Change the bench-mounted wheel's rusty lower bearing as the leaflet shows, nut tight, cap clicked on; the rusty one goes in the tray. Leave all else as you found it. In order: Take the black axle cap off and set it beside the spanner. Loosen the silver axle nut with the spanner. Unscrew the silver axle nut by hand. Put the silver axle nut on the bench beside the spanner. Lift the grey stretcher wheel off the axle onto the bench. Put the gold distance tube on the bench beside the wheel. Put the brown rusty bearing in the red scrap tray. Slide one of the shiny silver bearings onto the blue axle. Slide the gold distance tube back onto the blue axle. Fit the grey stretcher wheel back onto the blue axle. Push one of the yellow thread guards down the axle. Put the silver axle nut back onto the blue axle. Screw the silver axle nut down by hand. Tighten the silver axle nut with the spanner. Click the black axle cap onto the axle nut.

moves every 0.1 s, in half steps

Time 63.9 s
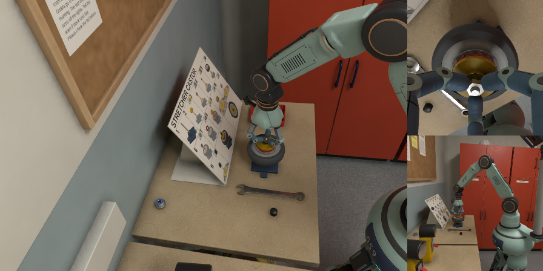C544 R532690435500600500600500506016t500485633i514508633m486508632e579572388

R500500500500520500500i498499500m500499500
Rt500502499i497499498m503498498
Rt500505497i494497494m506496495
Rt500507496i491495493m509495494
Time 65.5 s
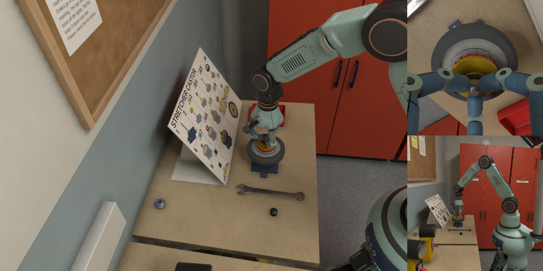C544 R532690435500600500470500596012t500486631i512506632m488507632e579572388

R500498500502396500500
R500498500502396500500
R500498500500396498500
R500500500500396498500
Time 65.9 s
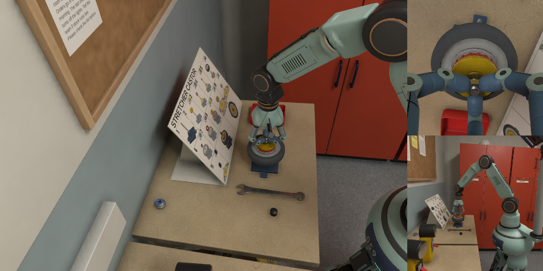C544 R532690435500600500411500546012t500486632i512506632m488507632e579572388

R500500500500396500500
R500498500500398500500
R500498502500398500500
R500498502502396500500
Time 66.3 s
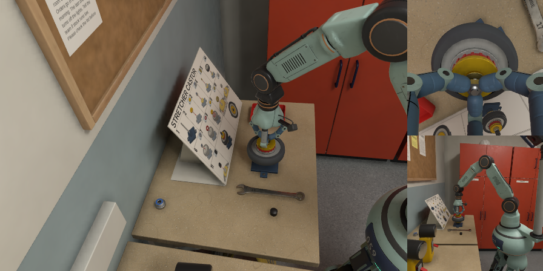C544 R532690435500600500405499469012t500486632i512506632m488507632e579572388

R500498500502396500500
R500498500500396498500
R500500502500396498500
R500500502502396500500
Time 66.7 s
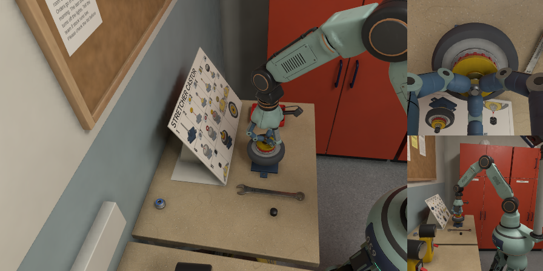C544 R532690435500600500455500411012t500486631i512507632m488507632e579572388

R500498500502396500500
R500498500500396500500
R498498500500402500500t500504498i494497496m506497496
R498498500500424500500t500501500i498499499m502499499
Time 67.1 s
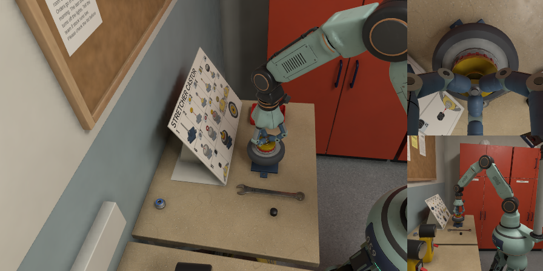C544 R532690435500600500530500405012t500486631i512507632m488507632e579572388

R500500500500448500500t500499500i501500500m499500500
R500500500500474500500t500497500i502501500m497502500
R500500500500496500500t500496500i503502500m497502500
R500500500500518500500
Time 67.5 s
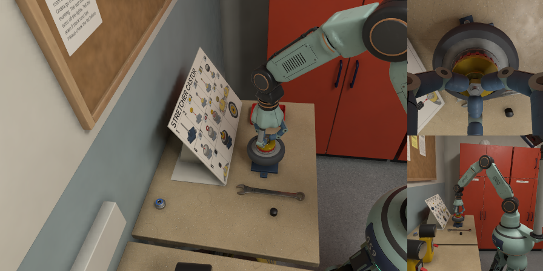C544 R532690435500600500552500414018t500483632i515508633m485509632e579572388

R500500500500538500500t500498500m498501500
R500500500500568500500i502501500
R500500500500594500500t500499500
R500500500500604500500i501501500
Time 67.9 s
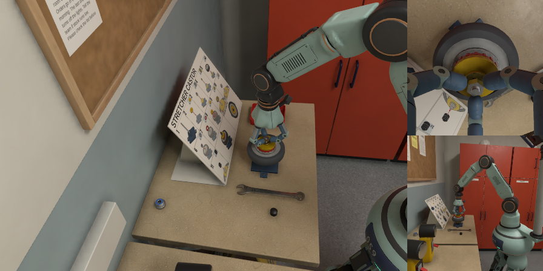C544 R532690435500600500505500400022t500481632i517509633m484510632e579572388

R500500500500606500500t500499501
R500500500498606500500m499500501
R500500500498608500500
R500500500500606500500m499500500
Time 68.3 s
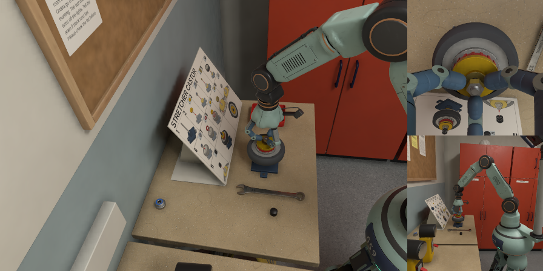C544 R532690435500600500431500428023t500480633i517510633m483510633e579572388

R500500500500606500500
R500500500500606502500
R500500500500608502500
R500500500498608500500
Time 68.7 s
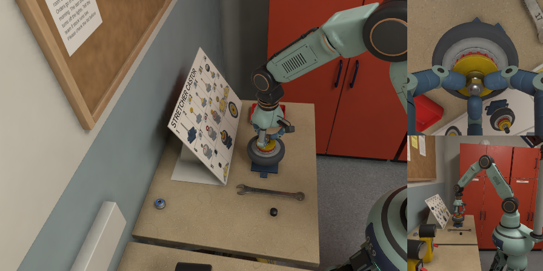C544 R532690435500600500400500501023t500480633i517510633m483510632e579572388

R500500500498606500500
R500500500500606500500
R500500500500608500500
R500500500500608502500
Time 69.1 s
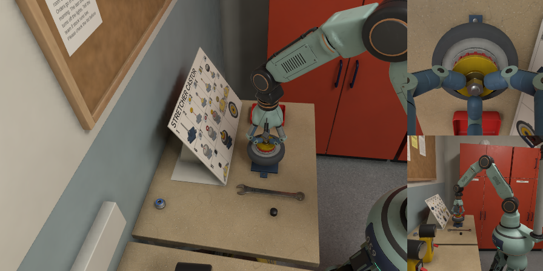C544 R532690435500600500433500574023t500480633i517510633m483510632e579572388

R500500500500606502500
R500500500500608500500
R500500500498608500500t500505500i495497500m504498500
R500500500500608502500
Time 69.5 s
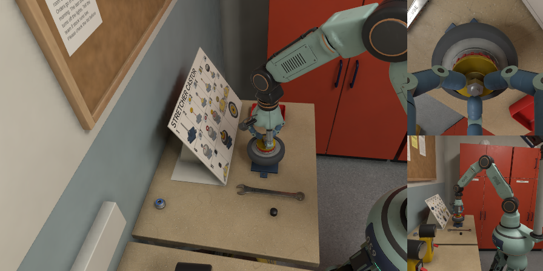C544 R532690435500600500508500600022t500481633i516509633m483509632e579572388

R500500500500598500500t500505500m504498500
R500500500500562500500t500499500i495497500m504498500
Ri500500499m504498500
Rt500501499i497499498m502499499
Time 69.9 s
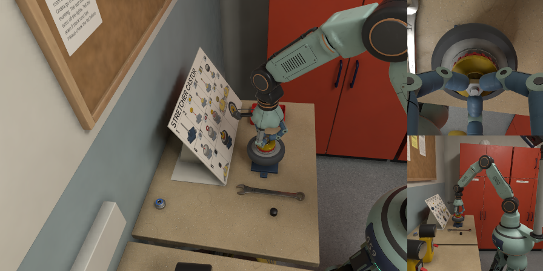C544 R532690435500600500553500585015t500483633i513507634m487508633e579572388

Rt500505497i494497495m505497496
Rt500508496i490495494m508496494
R498500500500492500500t500505498i493496496m505497496
R500498500500456500500
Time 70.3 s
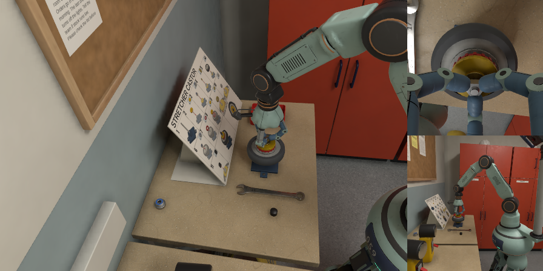C544 R532690435500600500552500585012t500485632i512507632m488507632e579572388

R500498500500418500500t500503498
R500500500500400500500t500504497i494496495m506497496
R500500500500396500500t500505497i493495495m507497496
R500498500500396498500t500505497i492495494m508496495
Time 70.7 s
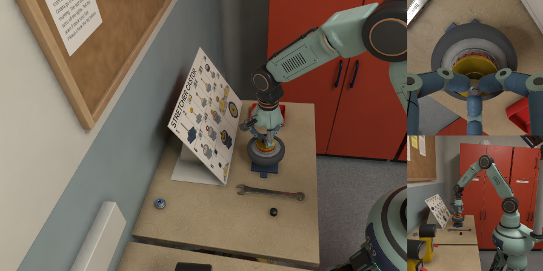C544 R532690435500600500483500599012t500485632i512507632m487507632e579572388

R500498500502396498500
R500500500500398500500
R500498500500396500500
R500498500500396500500
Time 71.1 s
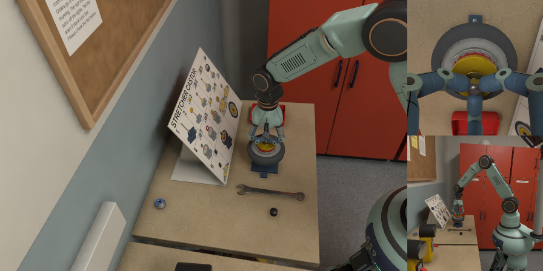C544 R532690435500600500418500557012t500485632i512507632m488507632e579572388

R500500500500396500500
R502500500500396500500
R502498500502396500500
R500498502502396498500
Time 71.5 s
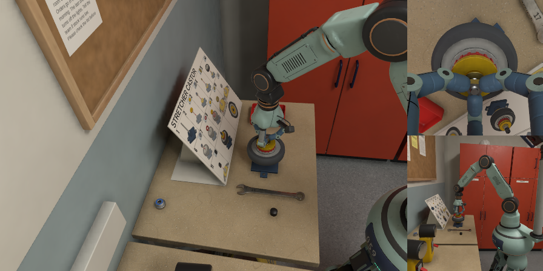C544 R532690435499600500402499482012t500485632i512507632m488507632e579572388

R500498502500396498500
R500500502500398500500
R500500502500396500500
R500498502502396500500
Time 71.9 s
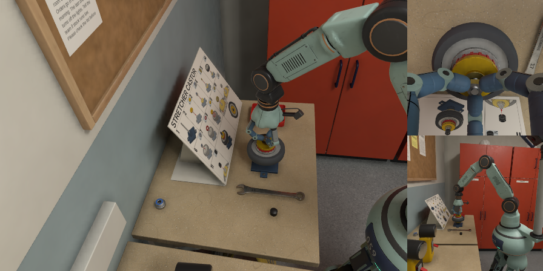C544 R532690435500600500443500418012t500485632i512507632m488507632e579572388

R500498502502394500500
R500498502500396500500
R500500502500402500500
R500500500500440500500
